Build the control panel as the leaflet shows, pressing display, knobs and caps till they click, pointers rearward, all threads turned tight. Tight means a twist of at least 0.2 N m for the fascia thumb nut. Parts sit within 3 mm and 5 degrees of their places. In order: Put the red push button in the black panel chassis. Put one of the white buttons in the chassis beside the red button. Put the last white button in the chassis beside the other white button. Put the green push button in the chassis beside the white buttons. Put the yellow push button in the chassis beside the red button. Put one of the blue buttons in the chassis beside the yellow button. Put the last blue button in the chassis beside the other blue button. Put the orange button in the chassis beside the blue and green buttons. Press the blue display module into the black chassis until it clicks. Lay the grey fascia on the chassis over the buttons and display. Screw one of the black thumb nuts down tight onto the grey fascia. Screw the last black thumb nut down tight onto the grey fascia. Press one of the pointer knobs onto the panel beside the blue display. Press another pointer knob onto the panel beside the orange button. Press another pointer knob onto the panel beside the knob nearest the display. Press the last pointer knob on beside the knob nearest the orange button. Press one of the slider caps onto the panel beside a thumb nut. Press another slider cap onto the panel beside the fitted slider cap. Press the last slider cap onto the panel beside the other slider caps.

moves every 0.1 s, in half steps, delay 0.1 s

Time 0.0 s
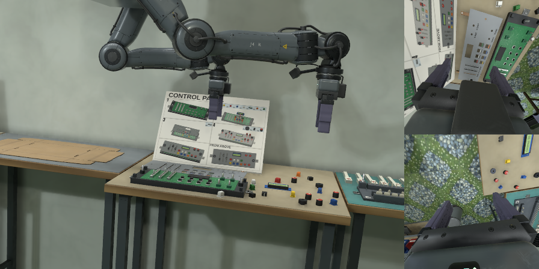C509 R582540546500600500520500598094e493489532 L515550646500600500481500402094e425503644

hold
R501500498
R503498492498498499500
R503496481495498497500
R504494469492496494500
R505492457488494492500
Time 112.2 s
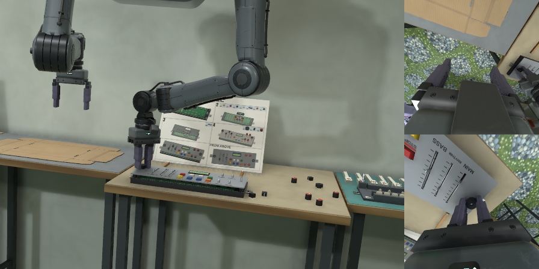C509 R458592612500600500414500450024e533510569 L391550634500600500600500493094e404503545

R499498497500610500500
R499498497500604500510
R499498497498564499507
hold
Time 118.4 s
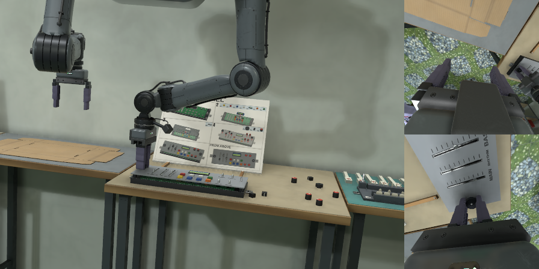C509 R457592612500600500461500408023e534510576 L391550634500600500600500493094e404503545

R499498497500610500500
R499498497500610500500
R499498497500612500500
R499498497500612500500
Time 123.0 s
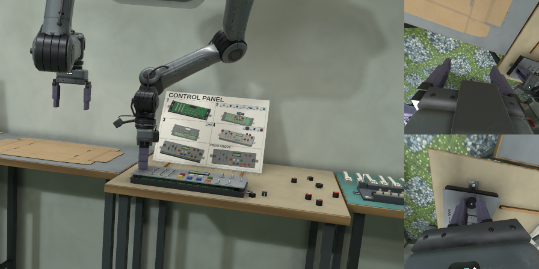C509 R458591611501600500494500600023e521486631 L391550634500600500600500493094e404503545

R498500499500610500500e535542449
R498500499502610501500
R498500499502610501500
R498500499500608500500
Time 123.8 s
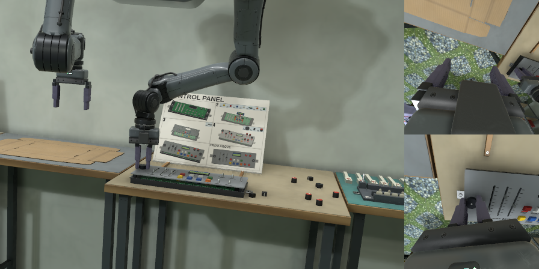C509 R457592611500600500600500496023e532502608 L391550634500600500600500493094e404503545

R500500500500610500500
R500500500500610500500
R500500500500608500500
R500500500500608500500
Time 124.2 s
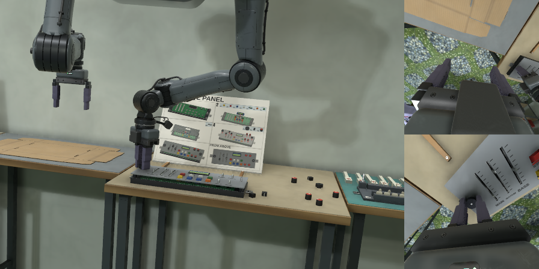C509 R457592611500600500565500424023e534507593 L391550634500600500600500493094e404503545

R501500498500610500500
R501500498500610500500
R501500498500610500500
R501500498500610500500
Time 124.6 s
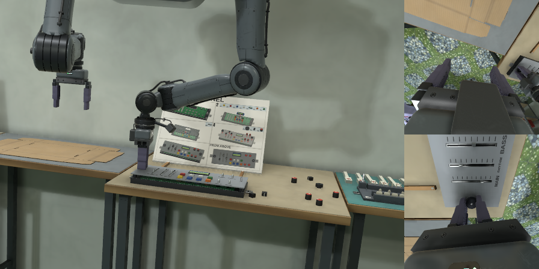C509 R457592612500600500488500401023e535510580 L391550634500600500600500493094e404503545

R501500498500610500500
R501498498498604499500
R499498497498568499500
R498500499500526500500
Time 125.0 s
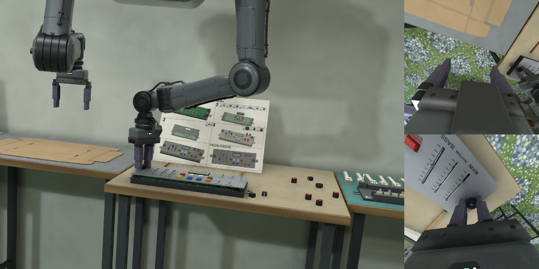C509 R458592611501600500423500436025e534510571 L391550634500600500600500493094e404503545

hold
hold
R498500499500502500510
R498500499500502500507
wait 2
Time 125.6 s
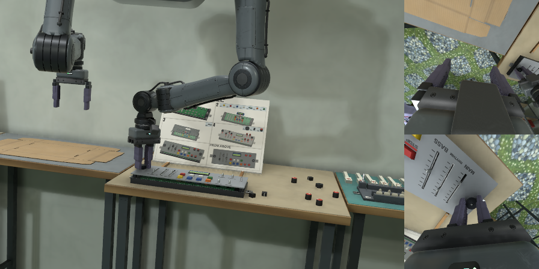C509 R458592611501600500420501440024e533510570 L391550634500600500600500493094e404503545

hold
hold
hold
hold
R502482501
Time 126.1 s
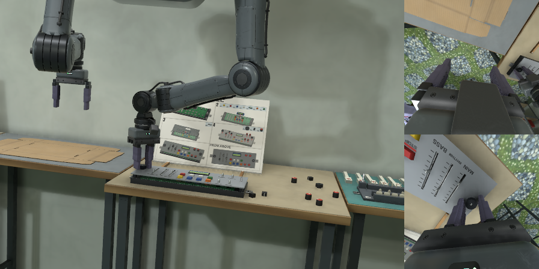C509 R457592611501600500420500440031e533510570 L391550634500600500600500493094e404503545

R504466501500498500509
R525466502500484500500
R552474506500468500500
R579480508500452500500
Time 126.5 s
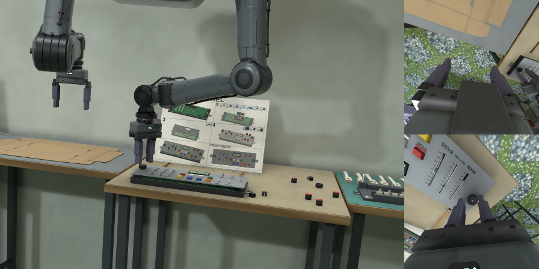C509 R460586611500600500423500436031e536510567 L391550634500600500600500493094e404503545

R596486507500438500500
R604490510500432500500
R608492512498432499500
R609496510498432499500
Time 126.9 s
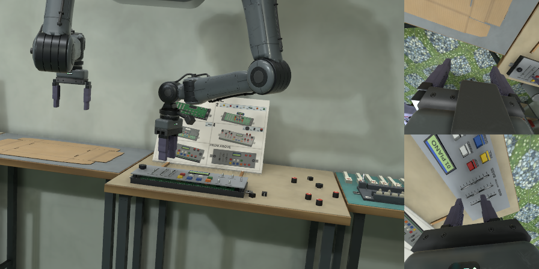C509 R477583613500600500452500412040e547507559 L391550634500600500600500493094e404503545

R608498508500432500500
R609496510500430500500
R610498512498430499500
R609500510498432499500
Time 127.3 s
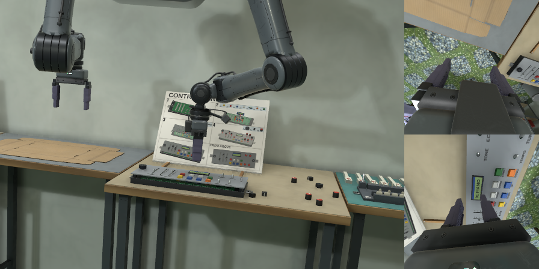C509 R504581616500600500511500401040e556503554 L391550634500600500600500493094e404503545

R610502509500432500500
R609502510500430500500
R609502510500430500500
R609502510500432500500
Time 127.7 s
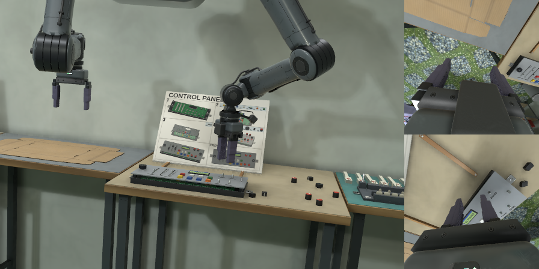C509 R526581618500600500555500416040e576492560 L391550634500600500600500493094e404503545

R610504509500432500500
R609504510500430500500
R607506509500430500500
R609506510500430500500
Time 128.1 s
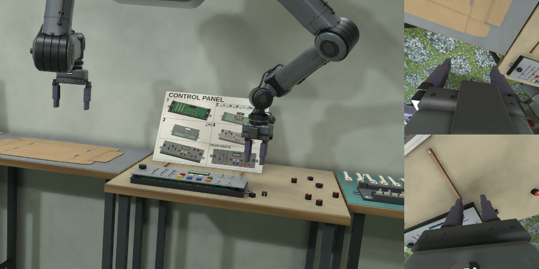C509 R553582620500600500593500462040e591478565 L391550634500600500600500493094e404503545

R610508509500430500500
R609510510500430500500
R607512509500432500500
R607516509500432500500
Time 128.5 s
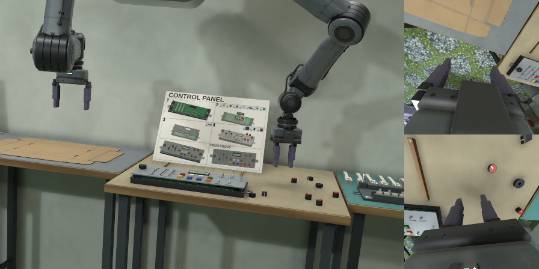C509 R577584623500600500599500515040e598467568 L391550634500600500600500493094e404503545

R605518508500432500500
R593522509500438500500
R578526509500448500500
R553530504500464500500
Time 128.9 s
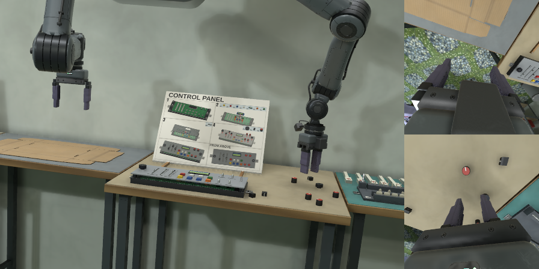C509 R600588625500600500579500561040e599465573 L391550634500600500600500493094e404503545

R532528502500478500500
R513518502
hold
hold
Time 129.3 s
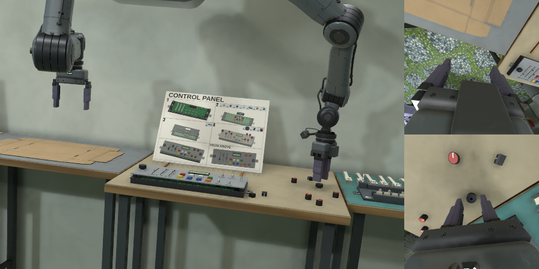C509 R608594626499600500566500575040e597469577 L391550634500600500600500493094e404503545

hold
R499516497
R499530497
R497528498
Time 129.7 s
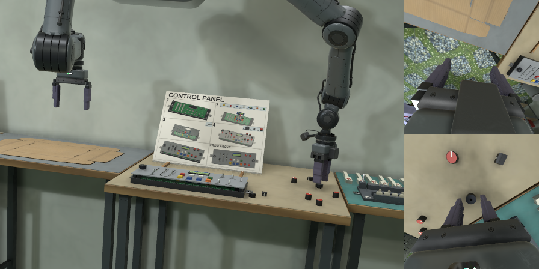C509 R608596626500600500566500575040e596470577 L391550634500600500600500493094e404503545

R500520500
hold
R499502502
hold
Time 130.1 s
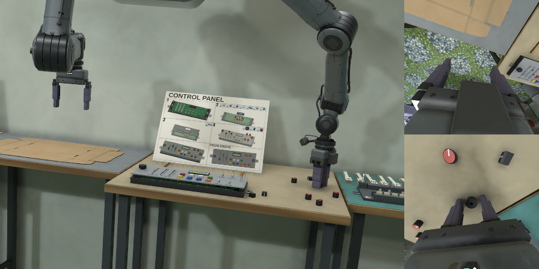C509 R608600626500600500566500575040e594473579 L391550634500600500600500493094e404503545

R500500500501500498460
hold
hold
hold
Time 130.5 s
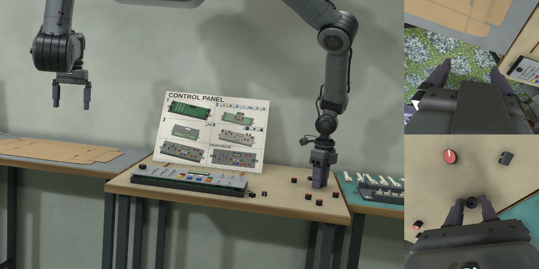C509 R608600626500600500566499575040e594473579 L391550634500600500600500493094e404503545

hold
hold
hold
hold
R500486500e504494491
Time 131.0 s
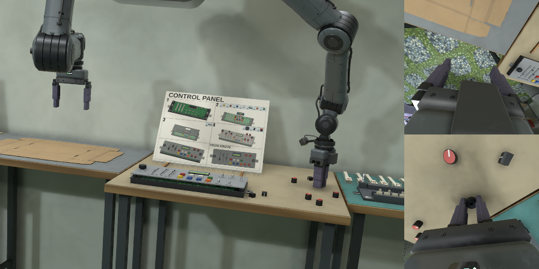C509 R608600626501600500566499575023e594473579 L391550634500600500600500493094e404503545

R498470499499498502500e513482485
R490456493499496502500
R473446489500492500500
R445448478500484500500
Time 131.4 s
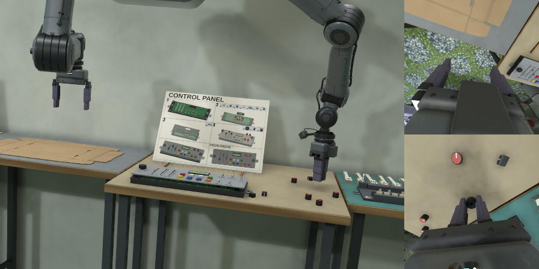C509 R606592625500600500564500576023e597469576 L391550634500600500600500493094e404503545

R421454466500478500500
R405464458499474502500
R398474458499472502500
R394482457499470502500
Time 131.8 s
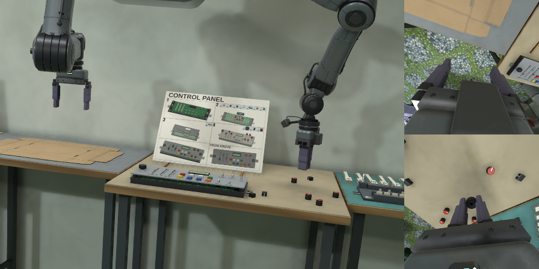C509 R589583617500600500550500587023e603457570 L391550634500600500600500493094e404503545

R393488455500470500500
R393492455500470500500
R392498456499470502500
R394504457499470502500
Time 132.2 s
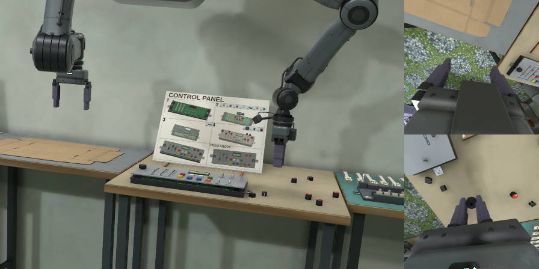C509 R565580607501600500528500596023e603457567 L391550634500600500600500493094e404503545

R399508456500472500500
R410512461500476500500
R426516470500480500500
R449522480500484500500
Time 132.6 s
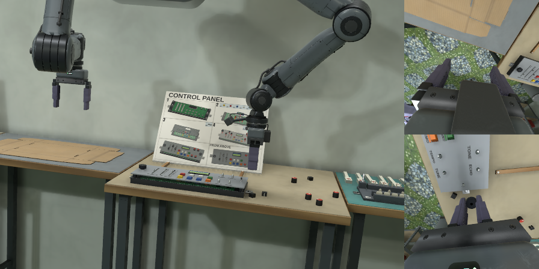C509 R544582598500600500508500600023e599466565 L391550634500600500600500493094e404503545

R470522487500490500500e487522505
R487514494e497508512
hold
hold
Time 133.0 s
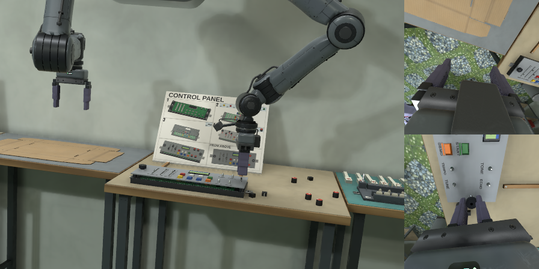C509 R538586596500600500502500600023e595471566 L391550634500600500600500493094e404503545

hold
R500504500
R500510500e499502509
R500510500e501500513
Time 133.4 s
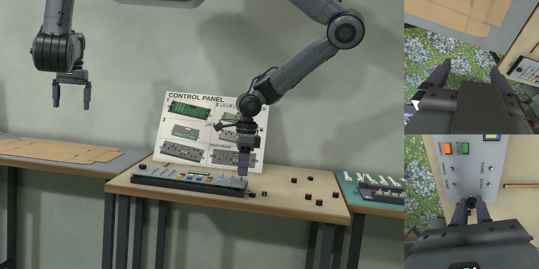C509 R538587595500600500502500600023e595471566 L391550634500600500600500493094e404503545

R500508500e501500510
R500508500e499502504
R500506500e499502504
hold
